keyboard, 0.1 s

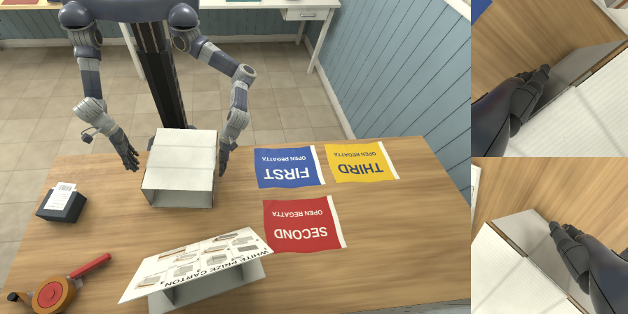R -328 746 486, 92 37 -9, -38 90 -22, 30, tips 55 104 74, 27 144 97, 4 154 102, -18 145 97, -40 123 85. L -97 796 488, -88 46 -14, -48 -86 19, 28, tips 55 -104 74, 27 -141 101, 5 -153 102, -17 -145 98, -40 -124 84. Base. Camera 1745, 3 84 54, 100 -3 0

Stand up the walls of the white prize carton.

R> d8 f9 s1 i2 j1 L> a1 r1 s2 i1 e1 x1
